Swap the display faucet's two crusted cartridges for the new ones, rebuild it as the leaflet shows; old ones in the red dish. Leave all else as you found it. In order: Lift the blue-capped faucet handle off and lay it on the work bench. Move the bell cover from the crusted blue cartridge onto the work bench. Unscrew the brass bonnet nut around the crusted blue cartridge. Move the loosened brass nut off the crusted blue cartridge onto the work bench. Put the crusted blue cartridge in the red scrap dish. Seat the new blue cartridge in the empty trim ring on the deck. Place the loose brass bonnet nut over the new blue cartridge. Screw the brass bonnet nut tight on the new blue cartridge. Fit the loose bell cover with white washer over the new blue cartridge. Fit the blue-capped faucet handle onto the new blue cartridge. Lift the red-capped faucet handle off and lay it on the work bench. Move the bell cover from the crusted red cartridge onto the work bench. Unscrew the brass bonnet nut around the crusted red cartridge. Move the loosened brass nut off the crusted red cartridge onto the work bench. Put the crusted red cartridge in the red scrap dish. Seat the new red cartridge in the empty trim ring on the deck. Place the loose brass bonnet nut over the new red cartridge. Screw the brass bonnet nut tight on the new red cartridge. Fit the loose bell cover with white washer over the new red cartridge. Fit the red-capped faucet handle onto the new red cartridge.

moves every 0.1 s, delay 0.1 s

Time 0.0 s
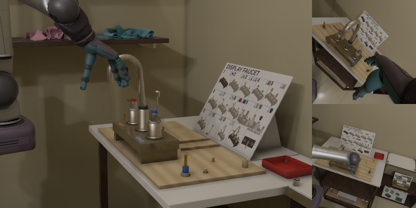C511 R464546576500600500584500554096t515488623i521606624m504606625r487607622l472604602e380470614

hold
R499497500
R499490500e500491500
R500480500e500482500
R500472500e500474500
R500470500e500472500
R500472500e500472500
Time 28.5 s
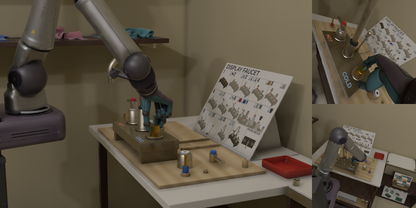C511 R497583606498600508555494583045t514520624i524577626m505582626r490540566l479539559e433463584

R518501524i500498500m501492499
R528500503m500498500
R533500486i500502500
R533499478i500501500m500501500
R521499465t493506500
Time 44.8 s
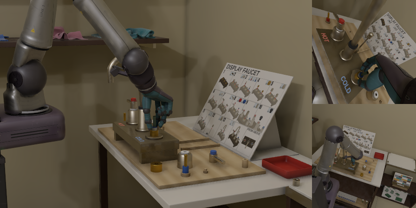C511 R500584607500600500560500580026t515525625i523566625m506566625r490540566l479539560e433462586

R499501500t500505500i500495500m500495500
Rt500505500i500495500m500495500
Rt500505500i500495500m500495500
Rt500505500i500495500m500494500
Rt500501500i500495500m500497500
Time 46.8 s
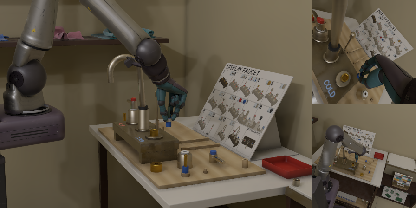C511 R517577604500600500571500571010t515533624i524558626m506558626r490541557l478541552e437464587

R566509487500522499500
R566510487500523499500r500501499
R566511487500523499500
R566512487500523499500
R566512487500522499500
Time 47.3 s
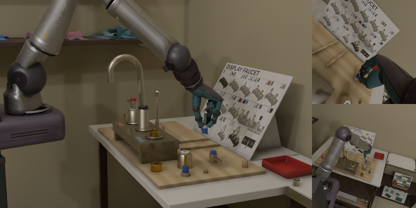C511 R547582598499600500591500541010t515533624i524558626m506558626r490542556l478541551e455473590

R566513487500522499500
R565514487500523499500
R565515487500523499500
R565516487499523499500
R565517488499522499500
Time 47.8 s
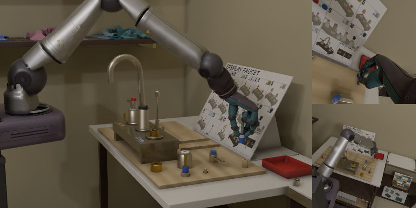C511 R572588592499600501599500514010t515533624i524558626m506558626r490542556l478541551e472489601

R563519489499518499500
R558520490500514499500
R545520492
R530518494
R515511496
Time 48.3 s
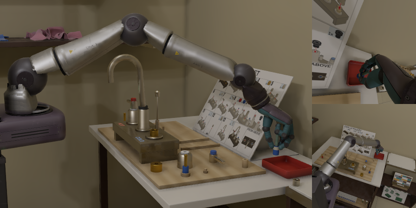C511 R595596588500600500600500495010t515533624i524558626m506558626r490542556l478541551e486513606

R506505498
hold
hold
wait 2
R498500500
R498502500
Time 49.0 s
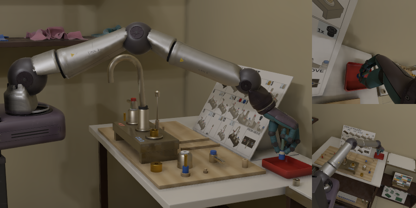C511 R597597588500600500600500495010t515533624i524558626m506558626r490542556l478541551e487516606

R498504500
R498506499
R499507499501501499500
R499507499
R499506500
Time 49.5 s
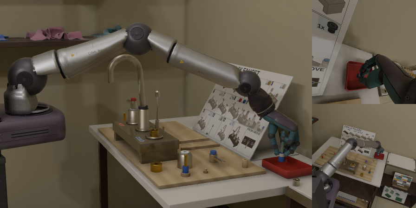C511 R596600588501600501600499495010t515533624i524558626m506558626r490542556l478541551e488517605

R498505500
R498505500
R498505500
R499506500
R499505500
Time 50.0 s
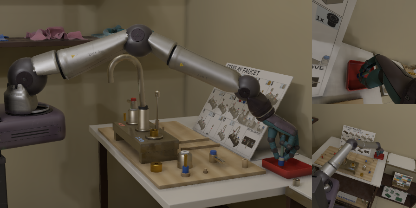C511 R596603588501600501600499494010t515533624i524558626m506558626r490542556l478541551e488518605

R499505500
R499505500
R499504500
hold
R498499500
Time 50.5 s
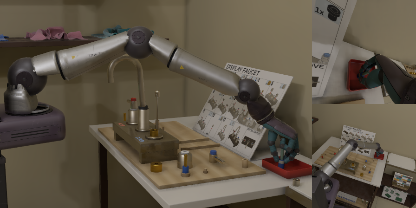C511 R596605588501600501600499494010t515533624i524558626m506558625r490542556l478541551e489519605

hold
hold
hold
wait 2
Rt500508498i499495498m500496498
Rt500502500i500499500m500499500
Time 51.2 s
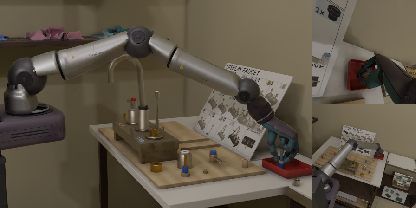C511 R596605588501600501600499494010t515533624i524558625m506558625r490542556l478541551e488519605

Rt500498500i500502500m500502500
Rt500497500i500504500m500504500
Rt500494500i500508500m500508500r500500501l500500501
Rt500487500i500514500m500514500r500500503
Rt500491500i500511500m500511500r500499503l501498505
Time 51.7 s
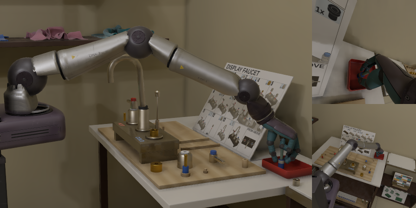C511 R596605588501600501600499494027t515525625i524567626m506568626r490542557l478542552e488519605

Rr500498507l501499503
Rm500501500l501498504
Rr500500504l501498503
Rr500500502
Rr500500502l500500502
R499496500
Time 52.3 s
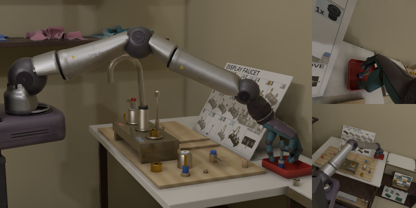C511 R596605588501600501600499494038t515520625i524573626m506573626r490540565l479538558e488519605

R499488500
R499478500
R498467500l500500501
R495461500500499500500
R486464497500497500500
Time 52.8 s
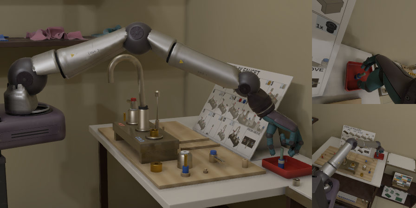C511 R596594587501600501600499495038t515520625i524573626m506573626r490540566l478539560e487514605

R474472493500493500500
R461481488500487500500
R451485485500481500500
R446489484500477500500
R444491485500476500500
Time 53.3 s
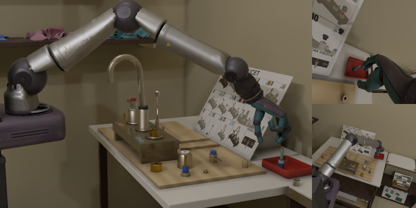C511 R581587583501600501599499513038t515520625i524574626m506573626r490540566l478539560e477495596

R443493485500475500500e471467460
R443494485500475501500e471472463
R443495484499475501500
R443496484500475501500
R443498483500475500500
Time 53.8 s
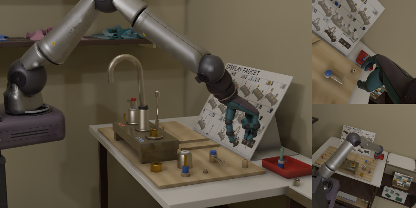C511 R558585577500600500588499547038t515520625i524574626m506573626r490540566l478539560e465483580

R443499483500476500500
R443500483500476500500
R442502483500476501500
R442505483500478501500
R446507484500483501500
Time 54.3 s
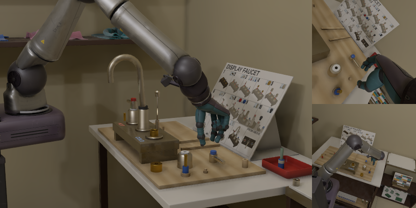C511 R532586569501600500565500576038t515520625i524574626m506573626r490540566l478539560e454478570

R456510487500489501500
R469510491
R483508495
hold
hold
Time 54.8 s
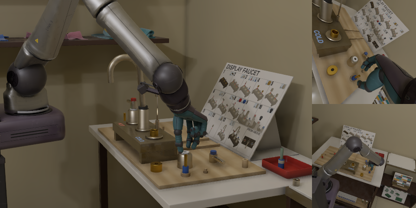C511 R522589566500600500560500580038t515520625i524574626m506573626r490540566l478539560e450476566

hold
hold
R499508501t500503500i500497500m500497500
R499517501t500506500i500494500m500494500
R499528500t500506500i500494500
R500532500t500505500i500494500m500494500e515516490
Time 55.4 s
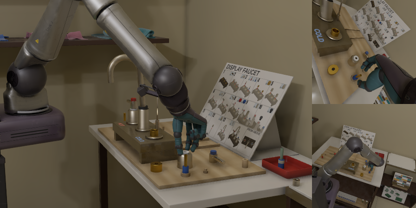C511 R522593566500600500560500580030t515524625i524569626m506569626r490540566l478539560e452479564

R499528500t500505500i500494500m500494500e513515492
R499521501t500505500i500494500m500494500
R499511500t500505500i500494500m500494500
Rt500505500i500494500m500494500
Rt500505500i500494500m500494500
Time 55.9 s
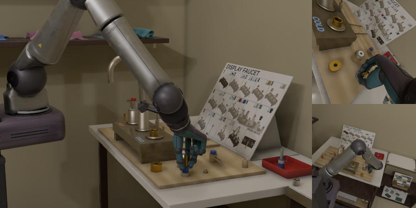C511 R522602566500600500560500580014t515531625i524560626m506560626r490540566l478539560e456483562

Rt500500499m500499499
Rt500506498i499498499m500497498l500501499
Rt501511497i499496498m500496498r500500497l501501498
Rt501512497m500495498l501500497
Ri499495498r500500497l501500497
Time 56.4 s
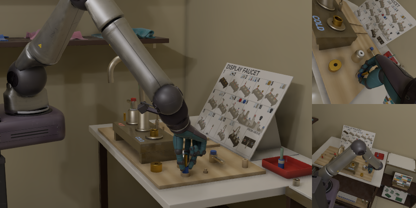C511 R522602566500600500560500580010t515533625i524558626m506559626r490540564l479539558e456483562

R499496501r500500497
R499493501m500494497r500500497l501500498
R499488501r500500497l500500498
R498483501
R496473505t501512496r500500497l500500498
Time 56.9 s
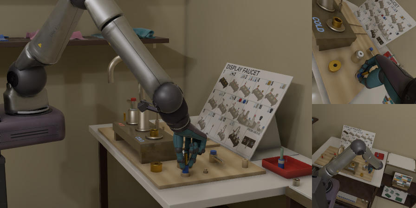C511 R522599566500600500560500580010t515533625i524557625m507558625r491540560l479539554e455482563

R493464511l500501498
R487457523r499501498
R480455535i498494498l500501499
R474459545
R471464551r500501499l500501499
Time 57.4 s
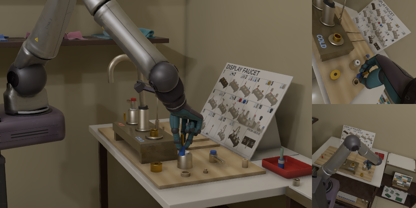C511 R518585574500600500560500580010t515533624i524558626m507559625r490541557l478541552e444470573

R469471555
R468477557
R467485557r500502499
R468491555
R474500543
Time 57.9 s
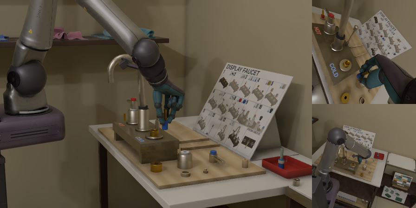C511 R506575597500600500560500580010t515533624i524558626m507559625r490543556l478541551e429461586

R483506529
R491507515
hold
hold
hold
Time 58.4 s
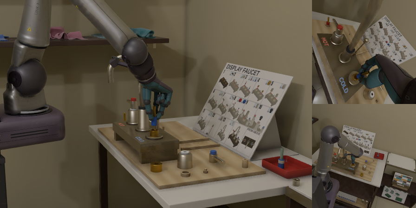C511 R500576607500600500560500580010t515533624i524558626m507559625r490543556l478541551e427460588

hold
hold
hold
R500500499
R501500499
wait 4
R499501500
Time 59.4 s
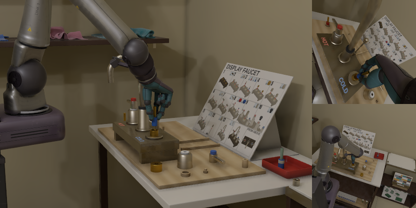C511 R500576607500600500560500580010t515533624i524558626m507559625r490543556l478541551e427460587

R499504500
R498506500
R499507500
R499507500
R499507500
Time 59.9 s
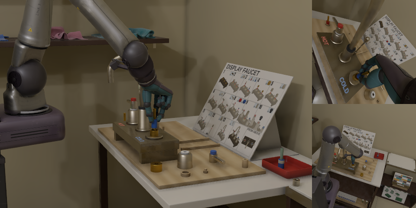C511 R500579607500600500560500580010t515533624i524558626m507559625r490543556l478541551e429461587

R499506500
R499506500
R499506500
R499507499
R499507499
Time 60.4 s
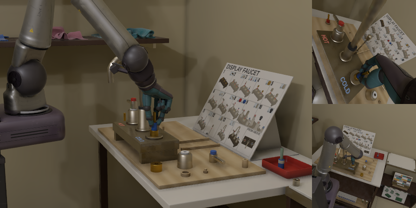C511 R500582607500600500560500580010t515533624i524558626m507559625r490543556l478541551e431462585

R499506499
R499506500
R499505500
R499504500
hold
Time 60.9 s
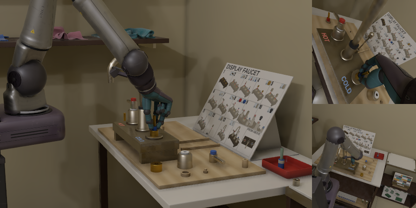C511 R500584607500600500560500580010t515533624i524558626m507559625r490543556l478541551e433463584

hold
hold
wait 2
Rt501507498i500497499m499496499
Rt500501500i500499500m500499500
Rt500498500i500502500m500502500
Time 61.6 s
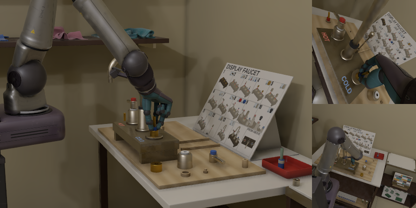C511 R500584607500600500560500580011t515533624i524558626m506559626r490543556l478541551e433463584

Rt500496500i500504500m501504500
Rt500493500i500510500m500509500r500499501l500499501
Rt500481500i499521500m500520500r500499502l500499504
Ri499519500m500519500r500498506l500499503
Rt500489500r500499504l501499506
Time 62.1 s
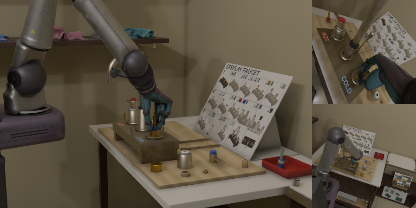C511 R500584607500600500560500580041t515519625i524575626m507575626r490542558l478540554e433463584

Rm500504500r500499506
Rr500499505l501499504
Rm499500500r500499503
Rr500500502
hold
